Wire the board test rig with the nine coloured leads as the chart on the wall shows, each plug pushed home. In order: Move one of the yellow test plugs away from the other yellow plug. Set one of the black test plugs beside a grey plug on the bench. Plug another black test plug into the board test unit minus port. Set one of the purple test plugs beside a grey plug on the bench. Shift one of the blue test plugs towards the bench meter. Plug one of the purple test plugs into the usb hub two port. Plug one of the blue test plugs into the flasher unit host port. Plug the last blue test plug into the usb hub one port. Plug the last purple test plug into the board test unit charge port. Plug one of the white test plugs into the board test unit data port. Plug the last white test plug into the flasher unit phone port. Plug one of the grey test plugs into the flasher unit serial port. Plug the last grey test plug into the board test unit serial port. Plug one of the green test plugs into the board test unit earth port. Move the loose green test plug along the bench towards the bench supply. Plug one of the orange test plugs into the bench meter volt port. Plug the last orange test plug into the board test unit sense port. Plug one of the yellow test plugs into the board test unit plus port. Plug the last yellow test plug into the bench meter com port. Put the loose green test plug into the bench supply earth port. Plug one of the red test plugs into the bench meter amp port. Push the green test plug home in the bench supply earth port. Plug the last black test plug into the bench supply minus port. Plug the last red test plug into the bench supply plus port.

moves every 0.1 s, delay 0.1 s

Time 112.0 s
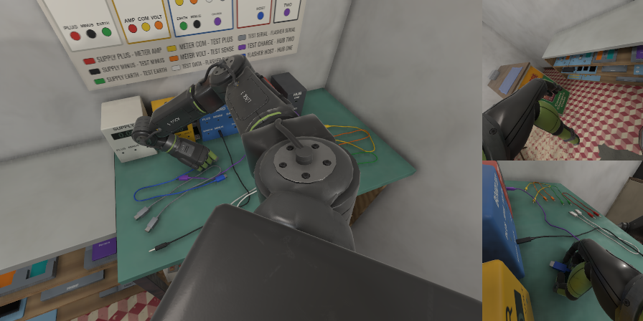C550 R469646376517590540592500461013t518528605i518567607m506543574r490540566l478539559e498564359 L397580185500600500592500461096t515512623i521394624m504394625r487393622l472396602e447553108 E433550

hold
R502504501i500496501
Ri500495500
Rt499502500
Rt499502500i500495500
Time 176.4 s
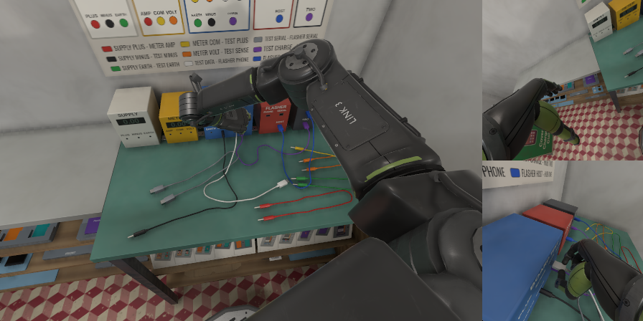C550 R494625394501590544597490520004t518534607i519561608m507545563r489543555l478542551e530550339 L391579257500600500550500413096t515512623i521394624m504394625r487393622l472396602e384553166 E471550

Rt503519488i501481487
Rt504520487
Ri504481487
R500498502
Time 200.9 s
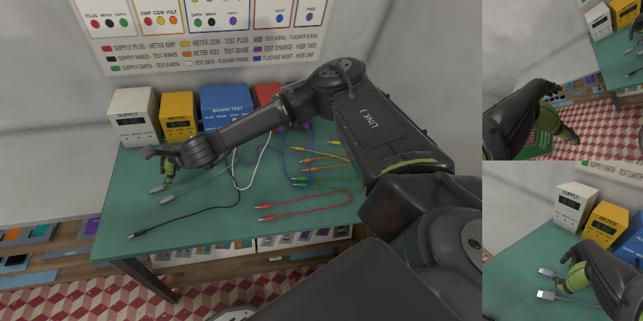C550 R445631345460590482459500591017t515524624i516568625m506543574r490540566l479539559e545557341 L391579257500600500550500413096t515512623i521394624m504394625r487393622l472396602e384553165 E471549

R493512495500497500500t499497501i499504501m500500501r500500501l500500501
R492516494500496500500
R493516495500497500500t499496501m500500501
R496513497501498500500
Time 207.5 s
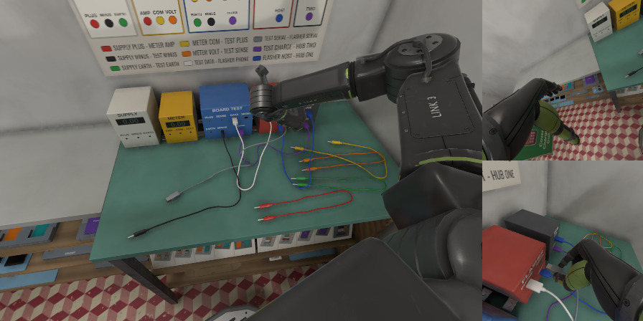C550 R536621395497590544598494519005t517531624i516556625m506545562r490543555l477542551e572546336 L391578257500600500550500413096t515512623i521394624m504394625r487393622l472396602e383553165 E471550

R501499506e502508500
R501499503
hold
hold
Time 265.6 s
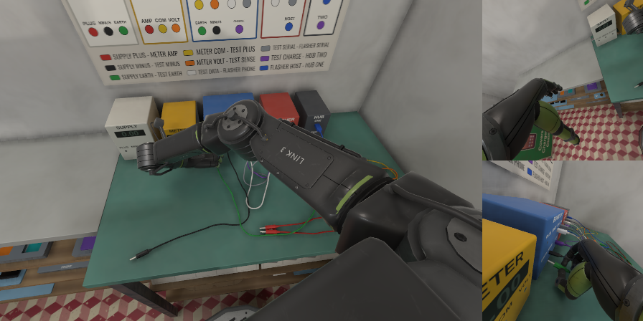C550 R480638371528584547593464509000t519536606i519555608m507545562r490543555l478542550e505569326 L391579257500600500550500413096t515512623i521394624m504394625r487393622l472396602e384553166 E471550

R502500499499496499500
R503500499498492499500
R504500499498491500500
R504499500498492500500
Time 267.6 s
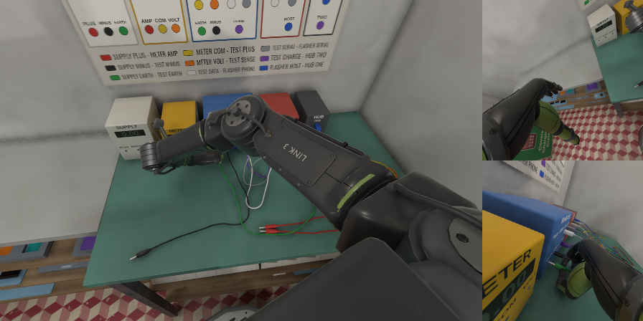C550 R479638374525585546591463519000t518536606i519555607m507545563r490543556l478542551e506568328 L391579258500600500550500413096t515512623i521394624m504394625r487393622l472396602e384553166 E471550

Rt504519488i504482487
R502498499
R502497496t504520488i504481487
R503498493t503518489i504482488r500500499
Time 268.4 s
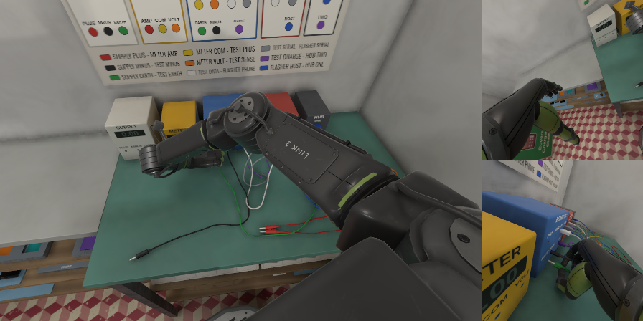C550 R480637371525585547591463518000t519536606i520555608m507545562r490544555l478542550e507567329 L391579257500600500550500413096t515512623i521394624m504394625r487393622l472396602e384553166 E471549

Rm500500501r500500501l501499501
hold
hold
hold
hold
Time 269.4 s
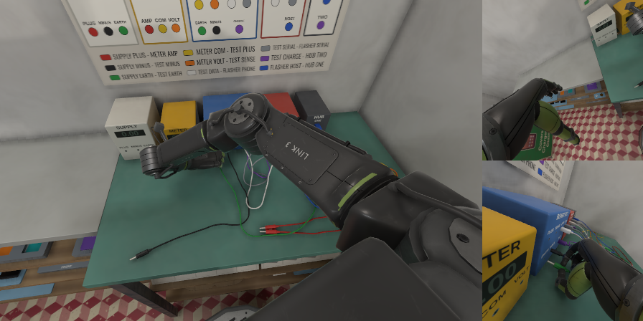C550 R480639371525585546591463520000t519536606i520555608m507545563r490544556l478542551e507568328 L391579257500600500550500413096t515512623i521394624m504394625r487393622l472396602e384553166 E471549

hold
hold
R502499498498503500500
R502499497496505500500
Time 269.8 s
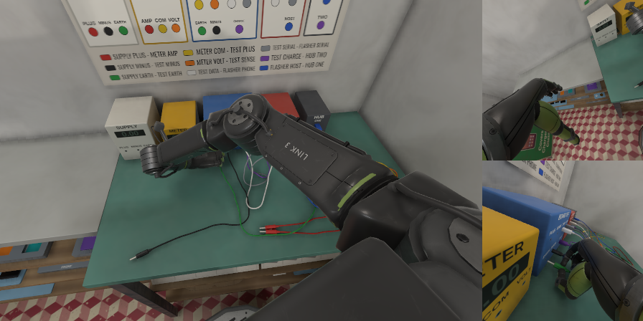C550 R480639371525586545591463519000t519536606i520555608m507545563r490544556l478542551e507568328 L391579257500600500550500413096t515512623i521394624m504394625r487393622l472396602e384553166 E471549

R502499499
R501499502
hold
hold
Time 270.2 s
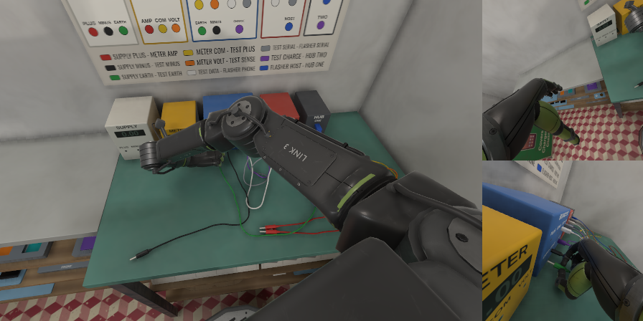C550 R480639371527587542592464517000t519536606i520555608m507545563r490544556l478542551e506568328 L391579257500600500550500413096t515512623i521394624m504394625r487393622l472396602e384553166 E471550

R502499500
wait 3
R501499498499503500500
R501500496499506500500
R501500498
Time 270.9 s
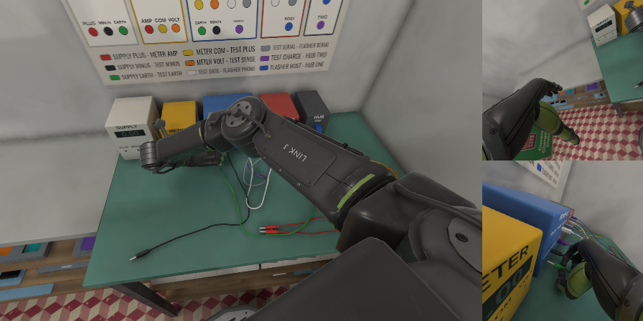C550 R480639371528587541592464515000t519536606i520555608m507545563r490544556l478542551e506569327 L391579257500600500550500413096t515512623i521394624m504394625r487393622l472396602e384553166 E471549

R501500501
R502499502
hold
hold
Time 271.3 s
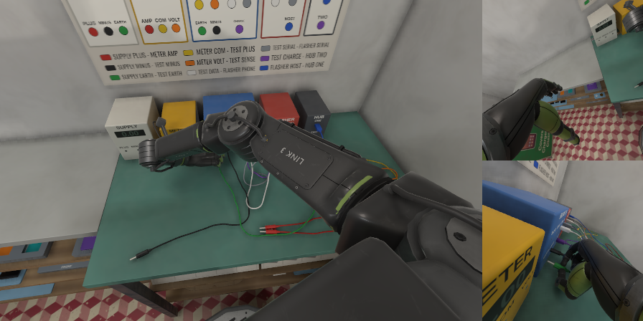C550 R480639371529587539592464513000t519536606i520555608m507545563r490544556l478542551e505570326 L391579257500600500550500413096t515512623i521394624m504394625r487393622l472396602e384553166 E471550

R501499500
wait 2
R501499500
R500499501500501499500
R500499503
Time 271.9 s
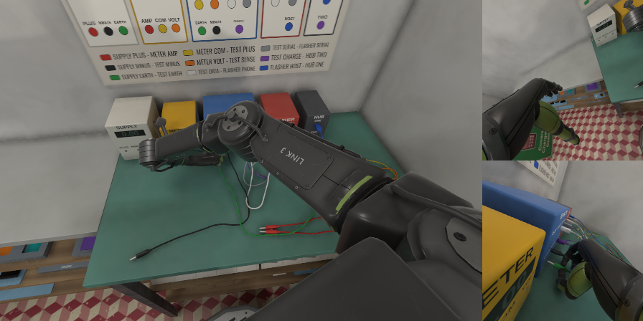C550 R480639372529587540592464513000t519536606i520555608m507545563r490544556l478542551e504570326 L391579257500600500550500413096t515512623i521394624m504394625r487393622l472396602e384553166 E471550

R501499504500500500500e500507498
R500498504e502506498
R501497503e499504498
R500496502
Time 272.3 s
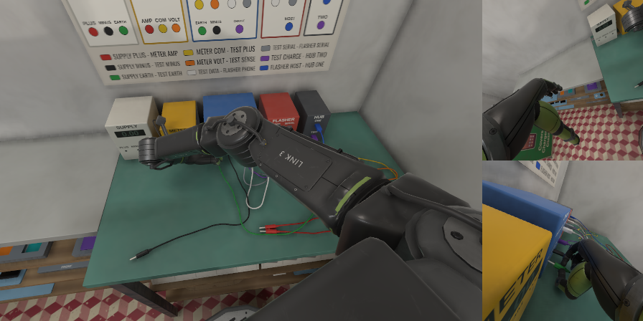C550 R480639373530587539592463512000t519536606i520555608m507545563r490544556l478542551e504572325 L391579257500600500550500413096t515512623i521394624m504394625r487393622l472396602e384553166 E471550

R500496502t502511494i501489493
Rt503513493i502487492
Rt503515491i502485490
Rt503517490i501483488
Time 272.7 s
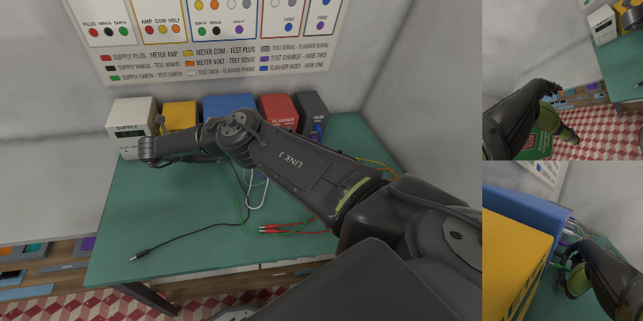C550 R480638374530587539592463512000t519536606i522556609m507545563r490544556l478542551e503573325 L391579257500600500550500413096t515512623i521394624m504394625r487393622l472396602e384553166 E471550

Rt504519488i504483487
Rt504521487i505481486
hold
R502497501498499500500
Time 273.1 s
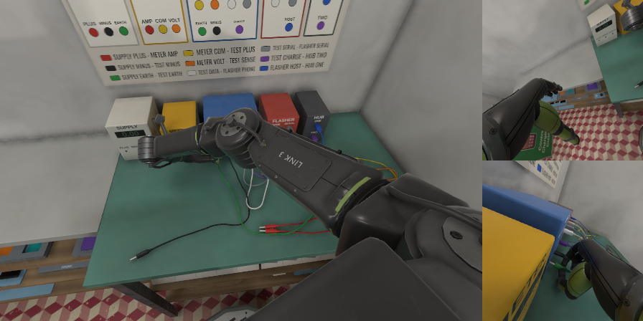C550 R479638374530587539592463512000t518536606i519555608m507545563r490544556l478542551e503573325 L391579257500600500550500413096t515512623i521394624m504394625r487393622l472396602e384553166 E471549

R502496501497498500500
R502496503498499500500
R501497504
R501498505
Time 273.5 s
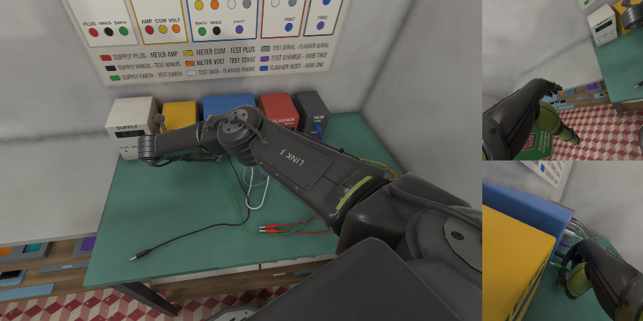C550 R479638374530588537592463515000t518536606i519555608m507545563r490544556l478542551e504572325 L391579257500600500550500413096t515512623i521394624m504394625r487393622l472396602e384553166 E471549

R501498507
R501498506e498506497
R501498507e498507497
R501498508e496505496
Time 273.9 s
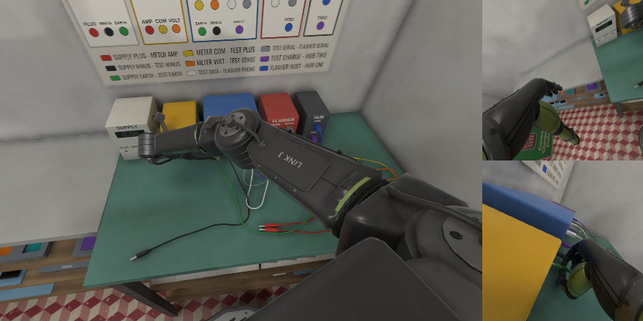C550 R479638376530588536592463515000t518537606i519555608m507545563r490544556l478542551e503573325 L391579257500600500550500413096t515512623i521394624m504394625r487393622l472396602e384553166 E471549

R500498509e495504495
R500498511e495504495
R501498511e496504496
R501499508t504520486
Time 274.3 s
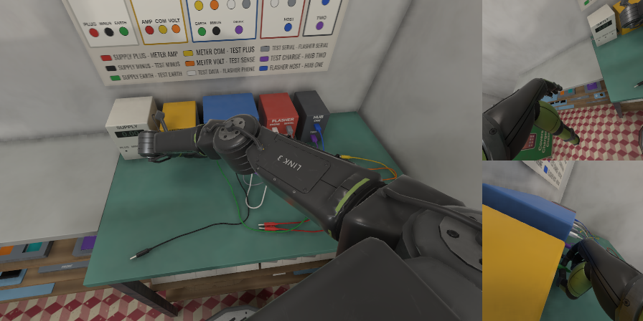C550 R478637378530588537592463515000t517537606i519555608m507545563r490544556l478542551e502575324 L391579258500600500550500413096t515512623i521394624m504394625r487393622l472396602e383553167 E471549

R502499507
R502499504
R503499501
R503499499
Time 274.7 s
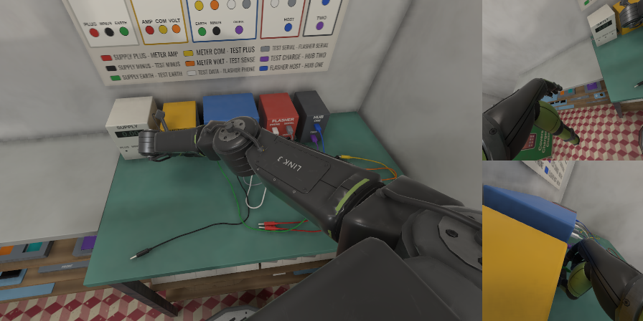C550 R478638378530588537592463515000t516537606i519555608m507545563r490544556l478542551e502576324 L391579258500600500550500413096t515512623i521394624m504394625r487393622l472396602e383553167 E471550

hold
hold
R502499502e499505498
hold
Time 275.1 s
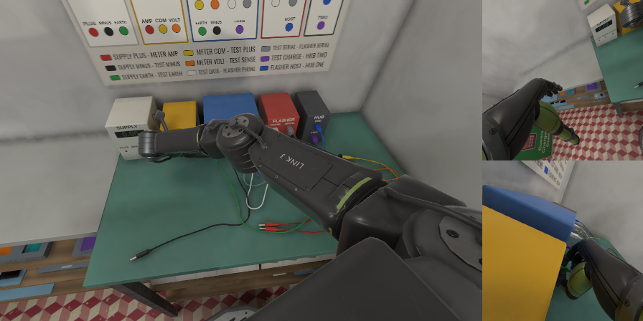C550 R479638377530588537592463515000t517537606i519555608m507545563r490544556l478542551e504575324 L391579257500600500550500413096t515512623i521394624m504394625r487393622l472396602e384553166 E471549

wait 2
Rt502515491i503485490
Rt501506497i501494497
Rt500499500i500501500
Rt500497500i499503500
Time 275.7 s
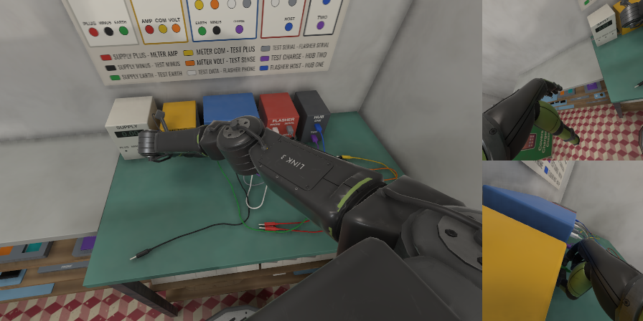C550 R479637378530588537592463515000t517536606i519555608m507545563r490544556l478542551e503576324 L391579258500600500550500413096t515512623i521394624m504394625r487393622l472396602e384553166 E471549

Rt500495502i499505500
Rt501492500i499509499m500499505r500498503l500499504
R502499500t501492500m500498507r500499503l500499503
Rt501497499i500504499m500498507r500499505l501498506
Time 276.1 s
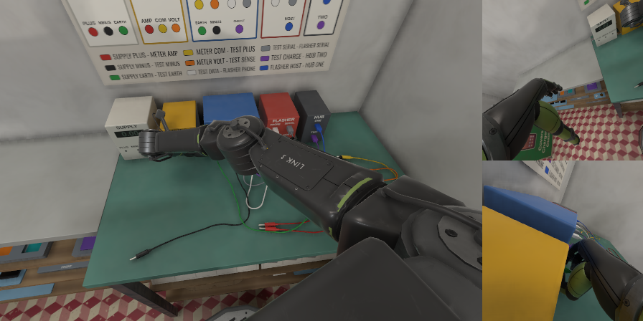C550 R479637378530588537592463515009t517529607i518563608m507544565r490542557l478541553e504576323 L391579257500600500550500413096t515512623i521394624m504394625r487393622l472396602e384553166 E471549

R501497498t500501500m500500506r500499503l500499503
R499493496t500503500i500499500m500500505r500497504l500500503
R498487494r500499504l500500502
R500476487500500501500r500499504e509477513
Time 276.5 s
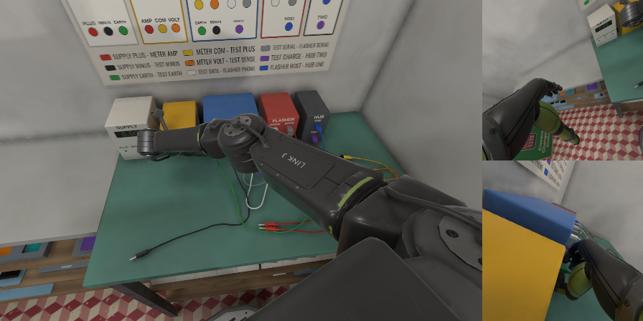C550 R478635377530588537592463515010t517529606i518565607m507543573r490540562l478540557e504575324 L391579257500600500550500413096t515512623i521394624m504394625r487393622l472396602e384553166 E471550

R505468479r500500502e512457518
R518471471499504502500r500500502l501500501e515450518
R532479466498510504500e523456517
R542490465497515507500l500500501
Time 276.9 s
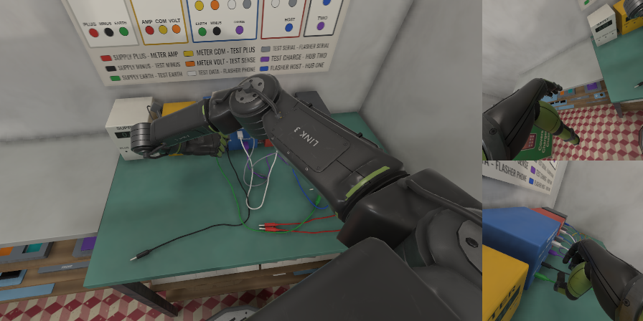C550 R483625367528589536593466512009t517530606i518564607m507543574r490540566l479539559e510560331 L391580257500600500550500413096t515512623i521394624m504394625r487393622l472396602e384554165 E471550

R547499465496518508500e537473514 Le499499500
R550503464496519509500e537473511
R550503463497520509500e545482510
R550504463498520509500e554495509
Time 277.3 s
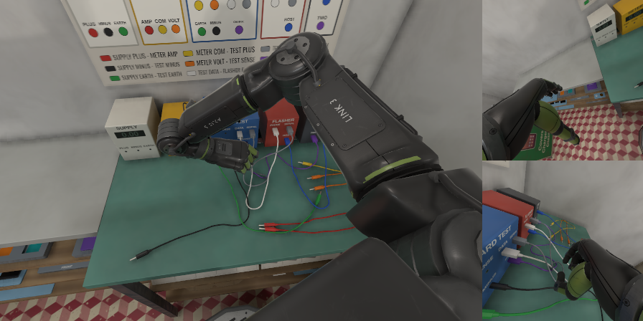C550 R503624351524594526597478488009t517530606i518564607m507543574r490540566l478539559e526546338 L391579257500600500550500413096t515512623i521394624m504394625r487393622l472396602e384553165 E471550

R550503464499520508500e555497505
R551504464499520508500
R550504464500520508500
R550504464501519507500e565508491
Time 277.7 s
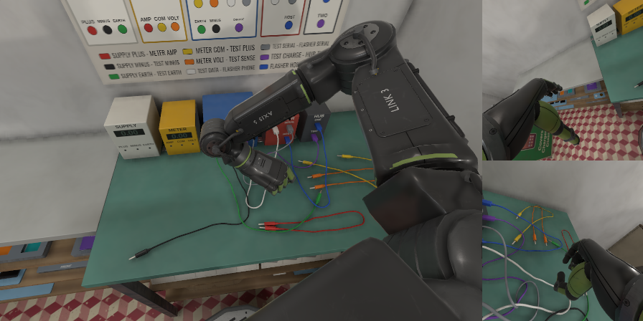C550 R524625335519596519591490461009t517530606i518564607m507543574r490540566l478539559e550543340 L391578257500600500550500413096t515512623i521394624m504394625r487393622l472396602e383553166 E471550

R549506465501518507500e564510485
R541511471501516506500e550507484
R529517478501512504500e534509487
R515518488500506502500e517512493
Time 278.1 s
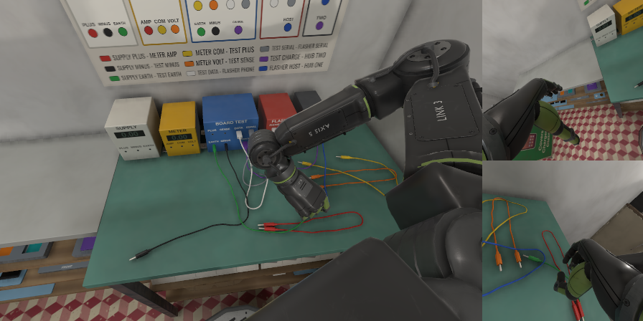C550 R543631322513598517579500439009t517530606i518564607m507543574r490540566l478539559e576548335 L391579257500600500550500413096t515512623i521394624m504394625r487393622l472396602e383554166 E471549

R505515496e506513498
R501507500
hold
hold
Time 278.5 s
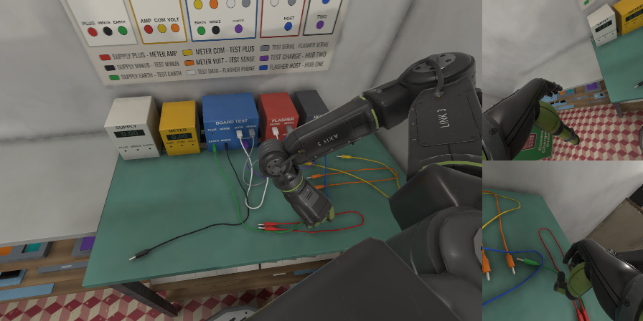C550 R546635320513598516577500436009t517530606i518564607m507543574r490540566l478539559e581551333 L391578257500600500550500413096t515512623i521394624m504394625r487393622l472396602e383553166 E471550

hold
R504506504500498500500
R507512509500495500500
R508515510500494500500
R508515508500495500500e504513497
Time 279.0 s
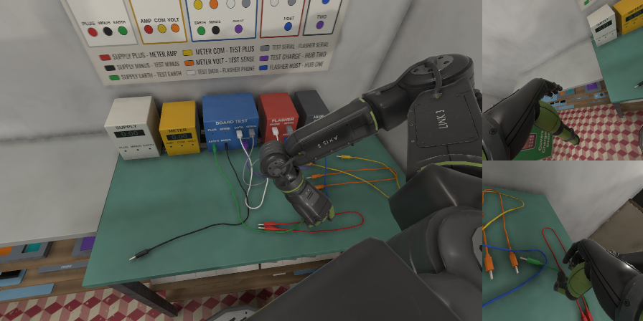C550 R547638322512598516579500439009t517530606i518564607m507543574r490540566l478539559e581552333 L391578257500600500550500413096t515512623i521394624m504394625r487393622l472396602e383553166 E471550

R505512505
R503509502501499500500
R501507500
R500505499
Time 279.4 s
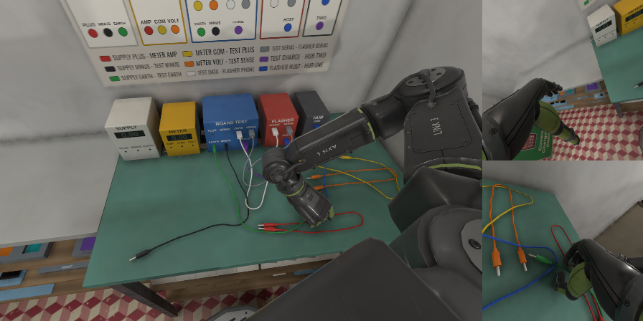C550 R549645325512598517582500443009t517530606i518564607m507543574r490540566l478539559e581557332 L391579257500600500550500413096t515512623i521394624m504394625r487393622l472396602e383553165 E471549

hold
hold
R501501499
Rt500505500i501495500
hold
